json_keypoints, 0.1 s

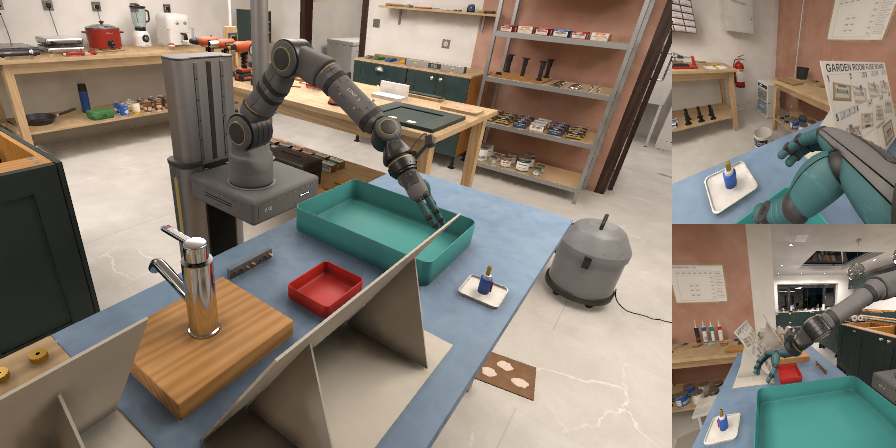R 665 -11 156, 54 33 -77, 52 -86 -1, 54, tips 13 6 105, 20 72 106, 5 73 105. Base. Camera 972 -808 560, -52 71 -47, 79 61 6
{"arm": {"points": [600.7, -50.9, 249.1, 646.2, 20.6, 156.4, 684.5, -42.6, 155.9], "thumb": [12.6, 6.0, 104.5], "index": [19.8, 72.3, 105.6], "middle": [5.3, 72.7, 105.1]}, "base": [0.0, 0.0, 0.000]}

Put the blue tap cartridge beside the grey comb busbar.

{"arm": {"points": [658.5, -69.7, 219.2, 701.6, 4.9, 127.8, 744.0, -56.2, 128.2], "thumb": [13.0, 5.5, 104.6], "index": [19.8, 72.5, 105.6], "middle": [5.2, 73.0, 105.1]}, "base": [0.1, 0.0, 0.000]}
